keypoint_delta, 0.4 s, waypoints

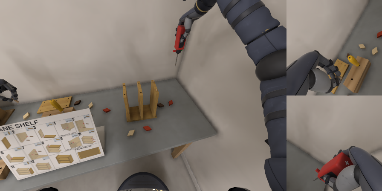R 198 187 572, 0 100 0, -25 0 97, 34, tips 25 29 122, 23 79 125, 4 78 125, -12 65 120, -27 73 109. L -621 362 319, -1 100 0, -28 0 -96, 0, tips 15 -39 124, 24 -54 125, 6 -54 125, -10 -41 64, -21 -39 58. Base. Head 0 47. Camera 670, 0 73 68, 100 0 0

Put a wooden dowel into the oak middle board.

R500499500496500514504500485t501546472i498464489m501488497r500500500l500500500 L641481539501501500502501500t500498500i500501499m500500500r500500500l500500500 B500500500
